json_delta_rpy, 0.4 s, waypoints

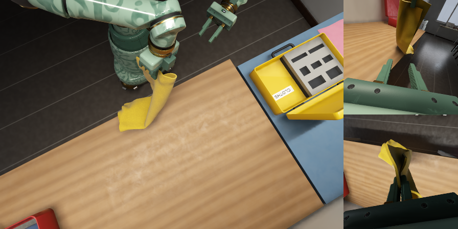R 556 -88 293, 7 -25 -97, -30 92 -26, 5. L 469 182 167, 34 -91 -25, -94 -35 0, 39. Base. Camera 797 -168 874, -17 10 -98, 51 86 -1

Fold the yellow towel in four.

{"right": {"position": {"x": 6.7, "y": 30.9, "z": -30.0}, "rotation": {"roll": 0.7, "pitch": -0.2, "yaw": -5.5}, "grip": 0.03}, "left": {"position": {"x": -0.6, "y": -0.3, "z": -0.7}}, "base": {"forward": -0.6, "left": 0.2, "turn_left": 0.0}}
